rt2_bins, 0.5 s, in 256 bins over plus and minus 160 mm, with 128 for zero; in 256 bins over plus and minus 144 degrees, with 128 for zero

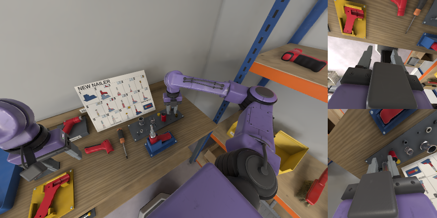R 456 -333 145, -1 1 -100, 47 89 0, 31. L 399 142 252, 2 1 -100, -6 -100 -1, 56. Base. Head -34 46. Camera 117 -46 621, 57 -39 -72, -57 -82 0

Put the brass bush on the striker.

0 148 79 76 128 128 152 164 128 128 128 128 128 128 104 128 128 128 128 128
